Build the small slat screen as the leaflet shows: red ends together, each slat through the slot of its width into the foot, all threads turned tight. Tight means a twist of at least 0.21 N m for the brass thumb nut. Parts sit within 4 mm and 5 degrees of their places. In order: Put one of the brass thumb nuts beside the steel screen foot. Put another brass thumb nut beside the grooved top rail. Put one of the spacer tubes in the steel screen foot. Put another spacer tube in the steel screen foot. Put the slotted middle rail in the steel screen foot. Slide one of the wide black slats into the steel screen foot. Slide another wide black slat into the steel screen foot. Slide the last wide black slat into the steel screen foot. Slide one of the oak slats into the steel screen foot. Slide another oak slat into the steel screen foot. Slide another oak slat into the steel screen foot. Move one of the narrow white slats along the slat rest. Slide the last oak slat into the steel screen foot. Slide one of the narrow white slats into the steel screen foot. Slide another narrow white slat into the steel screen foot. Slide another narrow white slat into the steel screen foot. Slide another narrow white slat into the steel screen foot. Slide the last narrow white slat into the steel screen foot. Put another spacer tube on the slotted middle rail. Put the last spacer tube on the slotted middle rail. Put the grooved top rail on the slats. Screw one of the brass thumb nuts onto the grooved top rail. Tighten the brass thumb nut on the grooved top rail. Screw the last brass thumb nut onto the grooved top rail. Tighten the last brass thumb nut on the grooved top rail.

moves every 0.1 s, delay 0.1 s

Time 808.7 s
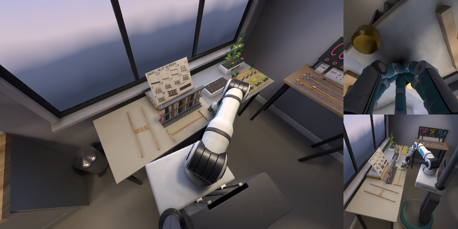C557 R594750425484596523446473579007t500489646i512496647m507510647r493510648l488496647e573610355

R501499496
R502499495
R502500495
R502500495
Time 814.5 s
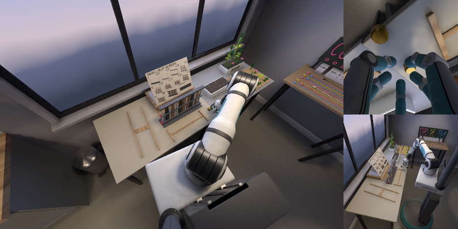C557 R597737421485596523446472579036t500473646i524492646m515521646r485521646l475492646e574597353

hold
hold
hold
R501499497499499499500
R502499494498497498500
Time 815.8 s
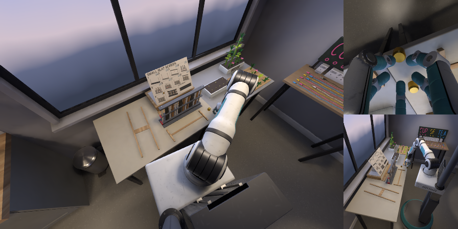C557 R603738410496600504425495566040t500472646i527491647m516523646r483523646l473491646e573596353

hold
hold
R499499499500500500500
hold
hold
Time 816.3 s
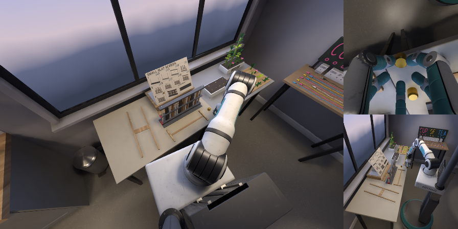C557 R604740409500600500422500563040t500472646i527491647m516523646r483523646l473491646e572597354

hold
R499505498
R499511498
R499516499
R500517500
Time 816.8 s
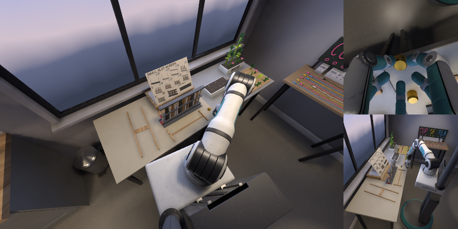C557 R603743409500600500422500563040t500472646i527491647m516523646r483523646l473491646e572600354

R499515498
R500510499
R500505499
hold
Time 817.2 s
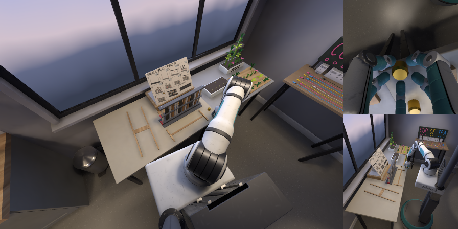C557 R603749409500600500422500563040t500472646i527491647m516523646r483523646l473491646e573606355

hold
Rt500501500i498501499m500499500r501499500l501500500
Rt500505500i495502500m498497500r503496500l504501500
Rm495494500
Rt500505500i496501500m497497500r503496500l504502500
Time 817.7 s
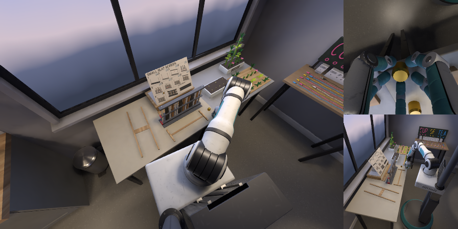C557 R604750409500600500422500563035t500475646i524492647m516521646r485521646l475492646e573606355

Rt500505500i495502500m497496500r503496500l504502500
Ri496501500m498497500r503496500l504501500
Rt500501500i499500500m500499500r500499500l501500500
Rt500503498i495501497m497496497r503496497l505501497
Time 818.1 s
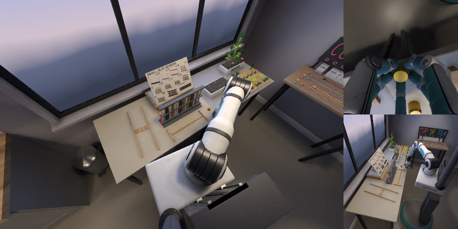C557 R604750409500600500422500563026t500480647i520494647m512518647r488517647l479493647e573606355

Rt500506496i490503494m495492495r506492495l509503495
Rt500507496m494492495l509503495
R500497499m495493496
R499494499
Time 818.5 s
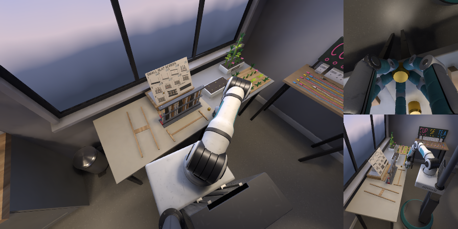C557 R603750409500600500422500563024t500480646i519494646m512516646r488516646l480494646e573606355

R499491499500499500500
R498484500500498500500
R497477502500496500500
R493473506500491500500t500507497i490502495m494492496r506492495l509503496
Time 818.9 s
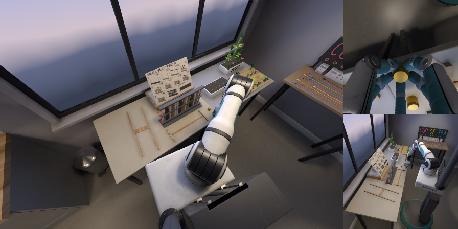C557 R603745409500600500421500561024t500480646i519494646m512516646r488516646l480494645e572603355

R489472508500487500500
R487471510500484500500m494492495
R485471511500483500500
R485472512500482500500
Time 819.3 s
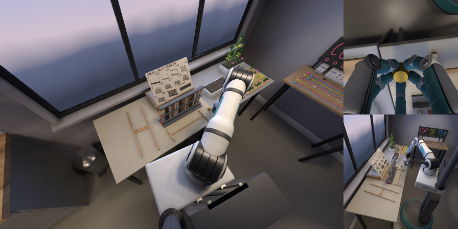C557 R599734413500600500411500546024t500480646i519494646m512516646r488516646l480494646e569594354

R486472512500482500500
R486471512500483500500
R486471511500483500500
R486471511500483500500
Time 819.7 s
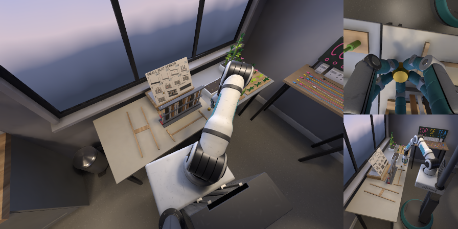C557 R592721419500600500401500517024t500480646i519494646m512516645r488516646l480494646e563586354

R486471511500483500500
R486471512500482500500
R486472511500482501500
R486472512500483501500
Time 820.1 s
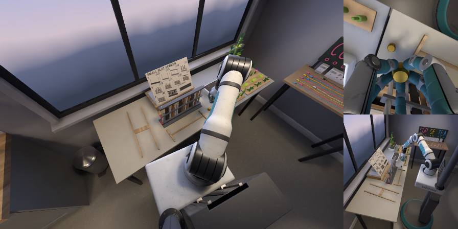C557 R586708425500600500401500489024t500480646i519494646m512516645r488516646l480494646e559579353

R485471512500483500500
R485471511500483500500
R486471511500483500500
R486471511500483500500
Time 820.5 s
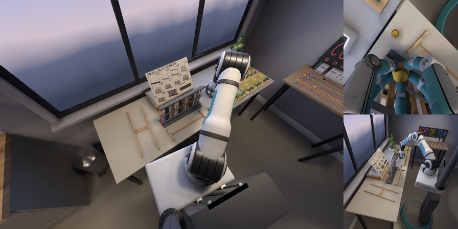C557 R580698430500600500406500467024t500480646i519494646m512516645r488516646l480494646e554574352

R486472511500483500500
R486473512500482500500
R486474512500482500500
R486478512500483501500
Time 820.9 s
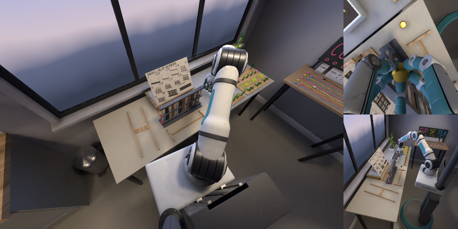C557 R574686436500600500418500442023t500480646i519494646m512516645r488516646l480494646e550571351

R487482513501483501500
R488487514501483500500
R488490514500483500500
R487494515500483500500
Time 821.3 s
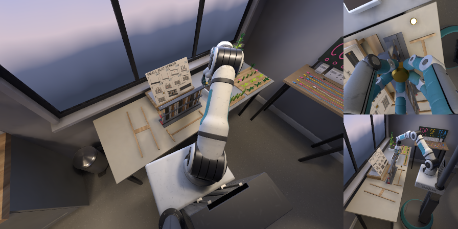C557 R568678443500600500439500421023t500480646i519494646m512516645r488516646l480494646e547571352

R489497515500483500500
R491498512500486500500
R494499508501491500500t500507496i490501495m494493495r507493495l510502495
R497499503501496500500
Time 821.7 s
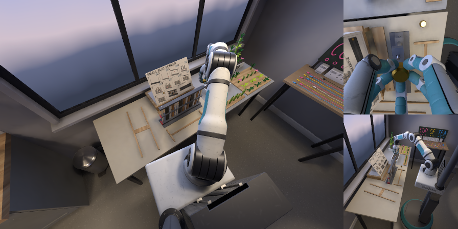C557 R563677449500600500459500409023t500480646i519494646m512516645r488516646l480494646e545577355

hold
hold
R500507498
R499515498
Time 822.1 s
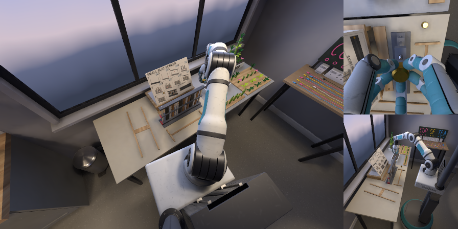C557 R563677450500600500461500408023t500480646i519494646m512516645r488516645l480493646e545577356

R499519498
R500517498
R500514498
R500509498
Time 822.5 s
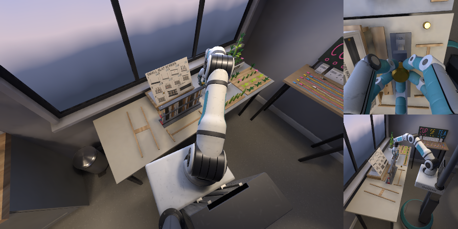C557 R563686450500600500461500408023t500480646i519494646m512516645r488516645l480493646e545581358

R499507498
R499506499
hold
hold
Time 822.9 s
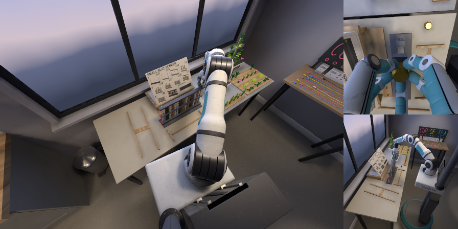C557 R563689450500600500461500408023t500480646i519494646m512516645r489516645l480493645e545583359

R500499498
hold
R500499498500501500500
R500499498500508500500
R500499499500518500500m494494496r505492496
R500499499500532500500
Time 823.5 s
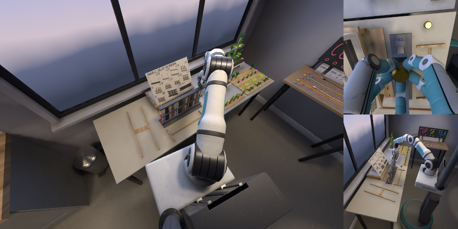C557 R563689450500600500456500410023t500480646i519493646m512516645r489516645l480493645e545583359

R499499498500545500500
R499499498500551500500
R500499499500552500500
R500499499500552500500
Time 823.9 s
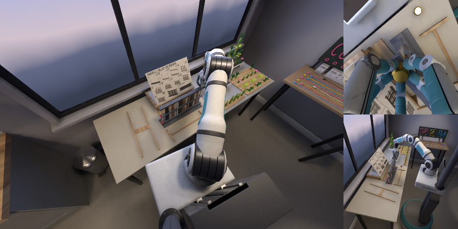C557 R563689450500600500412500453023t500480646i519493646m512516645r488516646l480493645e545583359

R500499498500552500500
R500499498500551500500
R500499498500551500500
R500499498500552500500
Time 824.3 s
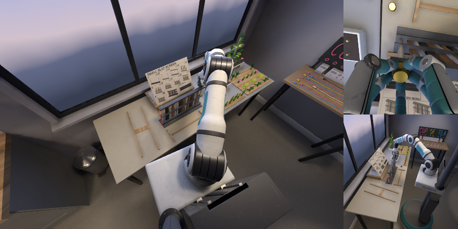C557 R563690450500600500405500530024t500480646i519493646m512516645r488516646l480493645e545583359

R500499498500552500500
R500499498500552500500
R500499498500552500500
R500499498500552500500
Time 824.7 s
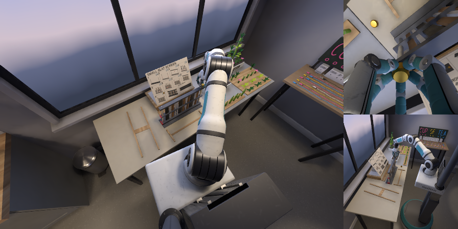C557 R563690450500600500455500589024t500480645i519494646m512516645r488516646l480494645e545583359

R500499498500552500500
R500499498500551500500
R500499498500551500500
R500499498500552500500
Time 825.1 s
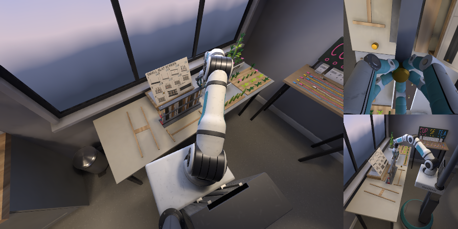C557 R563690450500600500532500595024t500480645i519494646m512516645r489516646l480494645e545583359

R500499498500552500500
R500499498500552500500
R500499498500552500500
R500499498501552500500
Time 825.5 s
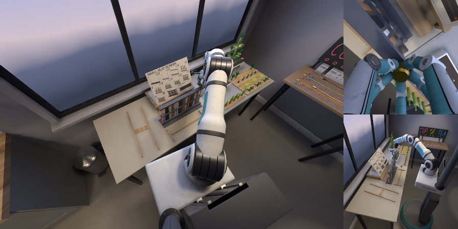C557 R563690450500600500590500544024t500480645i519493646m512516645r489516646l480494645e545583359

R500499498501552500500
R499499498500552500500i490503495m492494496r505492495
R499499498500551500500
R500499498500551500500
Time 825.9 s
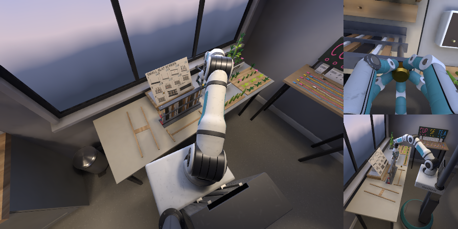C557 R563690450500600500594500466024t500480645i519493646m512516645r489516646l480493645e545583359

R500498498500552500500
R499498498500552500500
R499499499500549500500t500505498i492502497m495496497r504494497l507502497
R499499499500538500500t500502499i497501499m498499499r501498499l502501499
